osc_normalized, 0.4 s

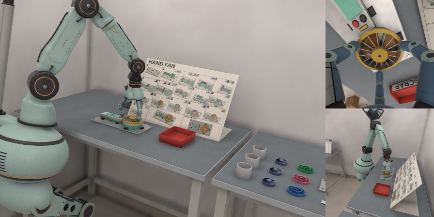R 311 -240 63, 1 0 -100, 50 -87 0, 87, tips 0 -52 147, 44 25 146, -45 26 146. Base. Camera -1097 -1137 646, 84 44 -30, 49 -87 9

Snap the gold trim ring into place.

[0.001, -0.001, -0.055, 0.009, 0.011, 0.000, -0.23, 0.000, 0.000, 0.000, 0.000, 0.000, 0.000, 0.000, 0.000, 0.000, 0.000, 0.000, 0.000]
